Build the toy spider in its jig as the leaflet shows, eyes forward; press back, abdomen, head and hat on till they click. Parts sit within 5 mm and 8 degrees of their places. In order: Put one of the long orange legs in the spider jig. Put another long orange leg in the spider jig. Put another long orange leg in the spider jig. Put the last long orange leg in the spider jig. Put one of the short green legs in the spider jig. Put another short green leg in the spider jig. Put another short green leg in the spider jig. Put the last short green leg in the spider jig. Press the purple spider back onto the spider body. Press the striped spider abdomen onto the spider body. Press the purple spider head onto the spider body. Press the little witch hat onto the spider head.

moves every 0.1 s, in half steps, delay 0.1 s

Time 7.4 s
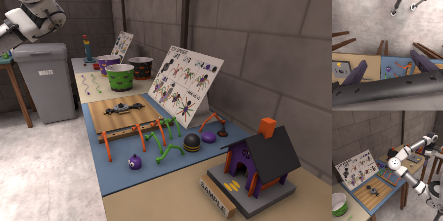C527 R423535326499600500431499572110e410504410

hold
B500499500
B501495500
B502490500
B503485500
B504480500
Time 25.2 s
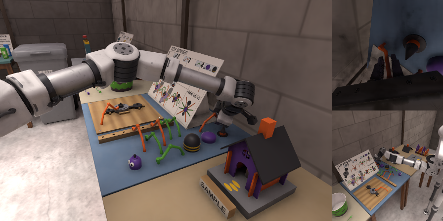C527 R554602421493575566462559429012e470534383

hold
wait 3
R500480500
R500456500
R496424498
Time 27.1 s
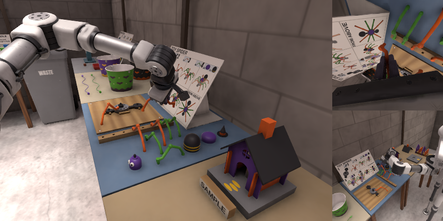C527 R497578416507578562448556435009e407518401

R388500573501532498500
R389498571502532496500
R391498572502532496500
R391498572502530496500
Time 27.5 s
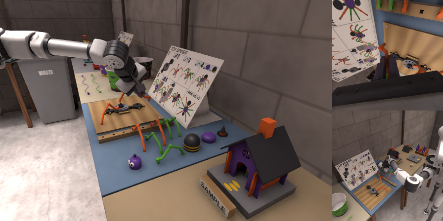C527 R473578431523578558436557449009e370526393

R389500571503528497500
R389502571503526497500
R393510568503522497500
R411542557503514497500
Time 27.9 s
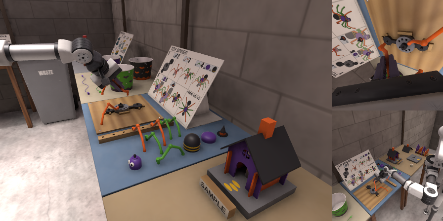C527 R450578446538576552428560464009e346534377

R435572541503508499500
R468576523
R490560507
R498534499
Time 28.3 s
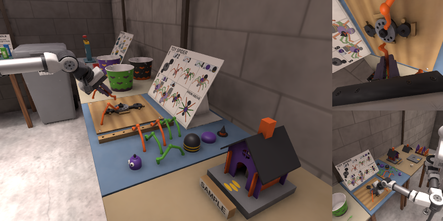C527 R435590456543575551427562471009e340544370

R501512498
hold
hold
R502502501
R504504502501502498500
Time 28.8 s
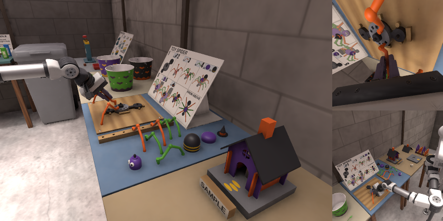C527 R435594455542575551427561471009e340547370

R504508502
R500512500
R500514500
R500514500
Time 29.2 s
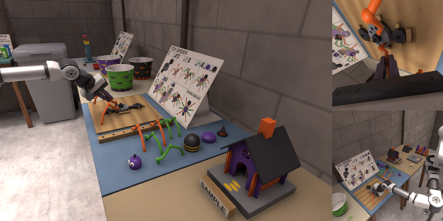C527 R436596456544574551427562472009e340548370

R500512500
R500510500
hold
hold
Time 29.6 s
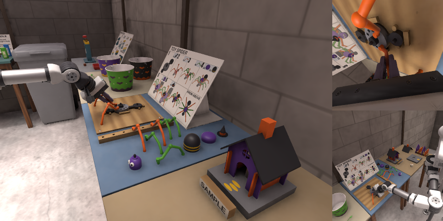C527 R436599456544574551427562472009e340549370

hold
R500500500502500501510
R500500500502500501509
R500500500500500500500
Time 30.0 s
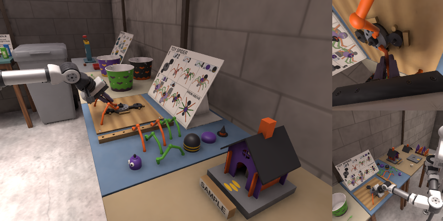C527 R436599456543574551427562472009e340549370

hold
hold
hold
hold
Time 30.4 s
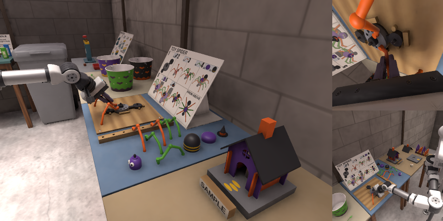C527 R436599456543574551427562472009e340550370

hold
hold
hold
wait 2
R489480484
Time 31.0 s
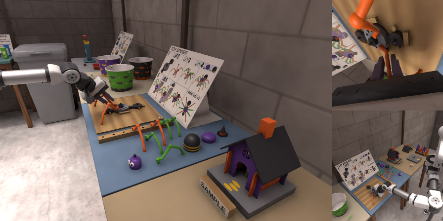C527 R436599456543574551427562472018e340549370

R475456467
R466430448498498499500
R475420434493492497504
R513442431473468486500
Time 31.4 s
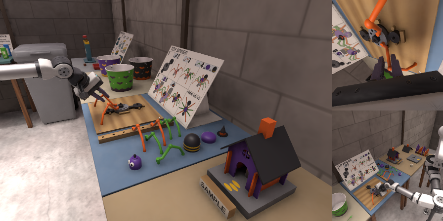C527 R431590449543574551427562471018e335544364

R555472437454442475500
R576492448446426469500
R574502457443418470500
R566504460444412473500
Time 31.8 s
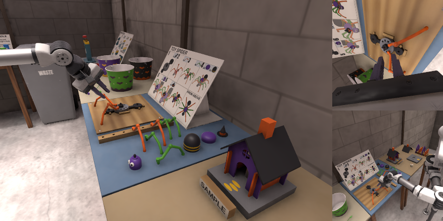C527 R440582436537582544456557431022e339536367

R563504462448408474500
R559504465453408479500
R559504467454406481500
R557504466456404485500
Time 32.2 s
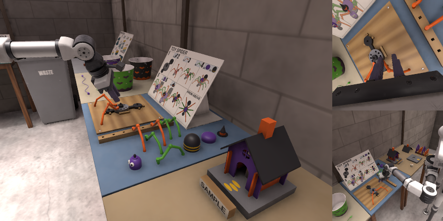C527 R453583428527591532522526406022e352530381

R557504466458402490500
R558504464461400494500e580480547
R560504463465398495500
R565502463470398499500
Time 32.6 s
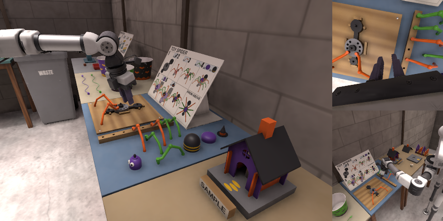C527 R466583420515597518582497443022e368525392

R568502460472398505500
R572504458475404506500
R574506457481412509500
R561514466488440508500
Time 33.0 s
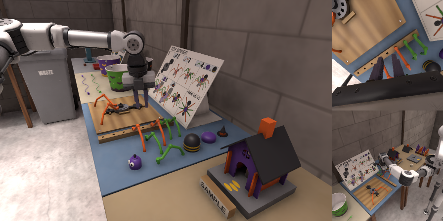C527 R480584412504600504599495516022e389520399

R540522479494470504500
R519518491497488501500
R506506496
hold
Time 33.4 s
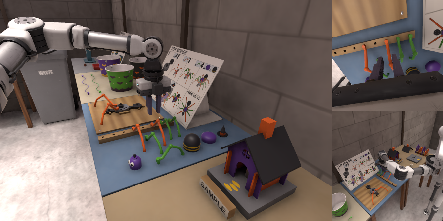C527 R490588407499600498590502544022e401519401

hold
R499520502
R499542502502502501500
R499558502
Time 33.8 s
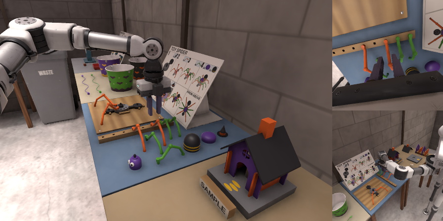C527 R490589407499600499590501544022e401520401

R499562502
R500552500
R500536500
R500516500
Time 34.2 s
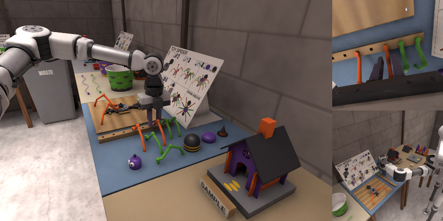C527 R489602407499600499590501543022e402525403

R500504500
hold
R500500500
R500500500500500500478
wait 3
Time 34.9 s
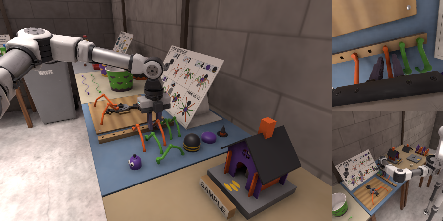C527 R489604407499600499590501543022e402526403

hold
hold
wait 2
R500480500
R497458503500498500500
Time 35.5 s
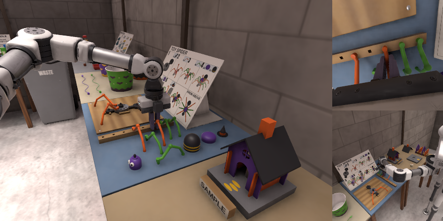C527 R489604407499600499590501543009e402526403

R484438521500490500500e480478491
R467432549500480500500
R447450579500454500500
R430472602500428500500
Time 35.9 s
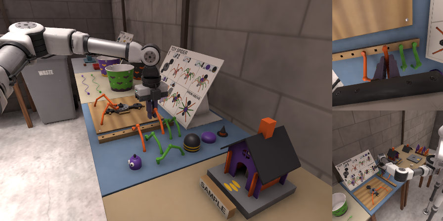C527 R486592412499600499586501550009e398522401

R422486614500412500500
R422494614501410498500
R428506608503424499500
R435522596502446501500
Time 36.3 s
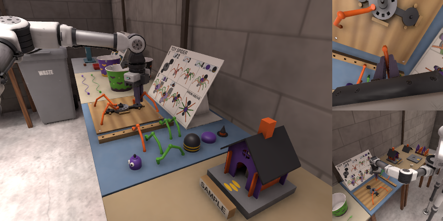C527 R470588435500600499542501591009e389519398

R460540559500470500500
R488550523
R501536503502500501500
hold
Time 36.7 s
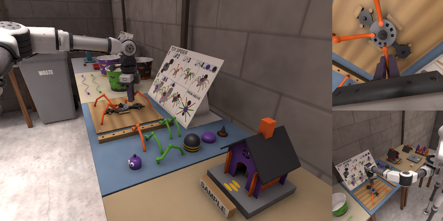C527 R461595449500600499517501599009e387523399

hold
hold
R498504499
R496508498
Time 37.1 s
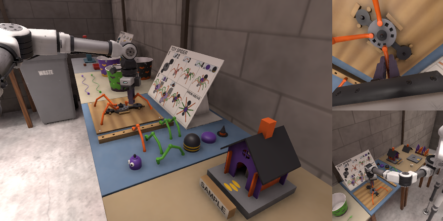C527 R461597449500600500517500599009e387524399

R496510498
R498512499
R500514500
R500514500
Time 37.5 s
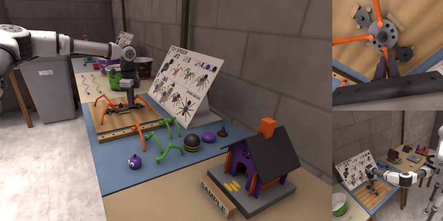C527 R461599448500600500517500599009e387525399

R500512500
R502510501
R502506501
hold
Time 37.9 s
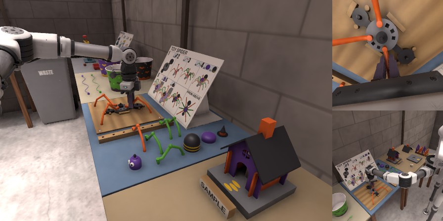C527 R461602448500600500517500599009e387526400

hold
R500500500500500500510
R500500500500500500508
hold
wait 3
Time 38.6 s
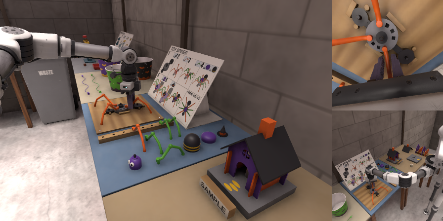C527 R461602448500600500517500599018e387526400

hold
hold
R500478500
R500452500
R501424492
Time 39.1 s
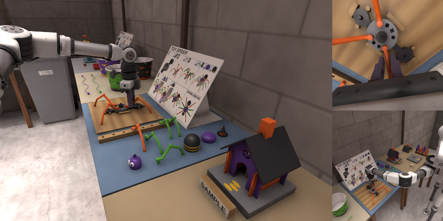C527 R461599449500600500517500599017e387525400

R504410477498504499505e493462486
R513424442500524500500e485468485
R521454409499546502500e475498491
R526480389499566502500e476512496
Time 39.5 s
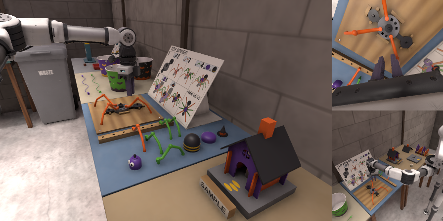C527 R463582440500600500529500596017e385517397

R527494385499576502500e484508497
R528500383499580502500
R528504383497576501500
R525512391497562501500
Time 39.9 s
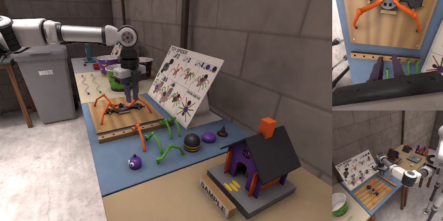C527 R469580415499600500575501566022e381518396

R523520405498544499500
R516534439498524499500
R507540475
R501528494
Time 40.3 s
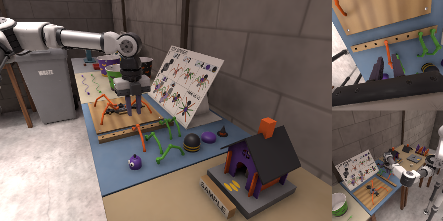C527 R472586398499600500590501543022e383520397

hold
R500500500500500500500
R500500500
R500504500
R500520500
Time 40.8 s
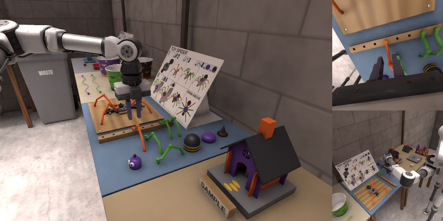C527 R473588398499600499590501543022e384521398

R500540500500498500500
R502556501
R500562500e502534510
R500552500
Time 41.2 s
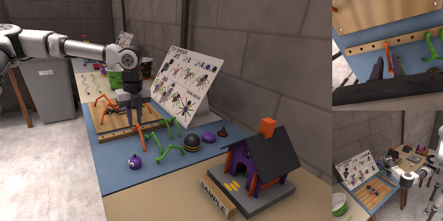C527 R473596398499600499590501544022e384525399

R500536500
R500516500
hold
hold
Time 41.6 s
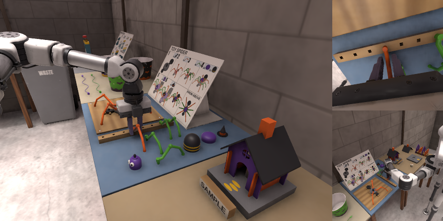C527 R473604398499600499590501544022e385529400

R500500500500500500478
hold
hold
hold
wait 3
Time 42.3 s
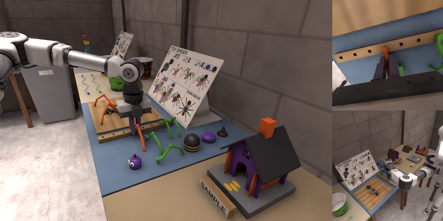C527 R473604398499600499590501544009e385529400

hold
R500480500
R499454502
R498422505
R495404511500506500500
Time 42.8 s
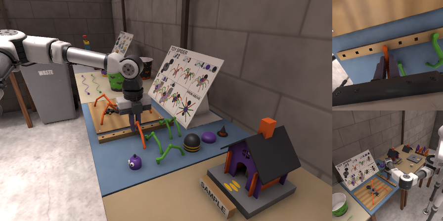C527 R473599398499600499590501544009e384527399

R490416533500538500500
R484440556500574500500
R481468566499594502500e489526504
R481486562499602502500e492536507
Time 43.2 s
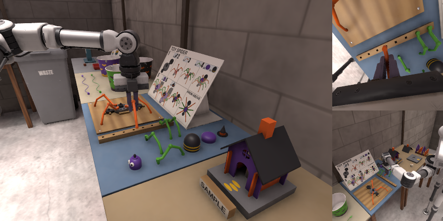C527 R470582405499600500599501517009e381522397

R484496556500606500500
R485500553500606500500
R484500550500606500500
R486500546500606500500
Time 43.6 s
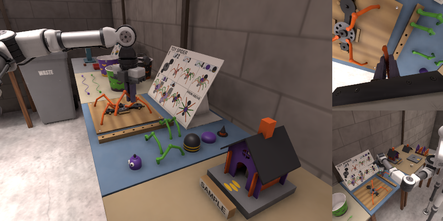C527 R467580418499600499582500443009e380529398

R487500544500606500500
R487500544500606500500
R487500544500606500500
R488500545501606498500
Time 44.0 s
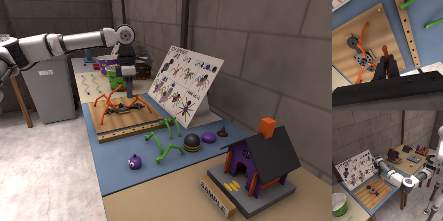C527 R464580428499600499516499401009e380533399

R488500545501606498500
R487500544500606500500e505500502
R486500546500608500500e510486502
R485500548500608500500e510490502
